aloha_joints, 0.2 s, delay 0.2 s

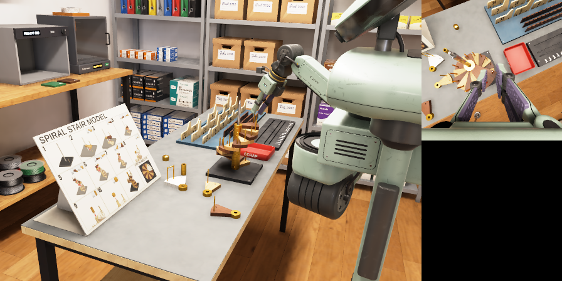R joints 104 95 -62 85 -88 89 1, 577 -517 255, 47 -16 -87, -31 -95 1, 18. Torso joints 607. Base. Camera 112 755 604, 43 -84 -34, -88 -47 4
[1.815, 1.661, -1.074, 1.488, -1.534, 1.552, 0.020, 0.15, 0.607, 0.000, 0.000, 0.000]

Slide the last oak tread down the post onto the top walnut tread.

[1.872, 1.646, -1.011, 1.658, -1.437, 1.600, 0.000, 0.15, 0.606, 0.000, 0.000, 0.000]
